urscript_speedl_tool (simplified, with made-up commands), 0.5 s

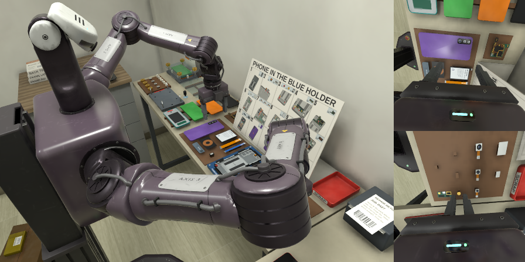R 175 680 502, 0 100 0, 89 0 46, 16. L 4 626 983, -1 100 0, 89 1 46, 81. Base. Camera 723, -7 58 81, 99 11 0

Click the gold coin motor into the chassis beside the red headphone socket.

right: speedl(in_tool([0.004, -0.002, -0.001, 0.00, 0.00, 0.00]), a=5)
right: rq_move(217)
left: speedl(in_tool([0.000, 0.000, 0.000, 0.00, 0.00, 0.00]), a=5)
left: rq_move(67)
set_base([0.000, 0.000, 0.000])
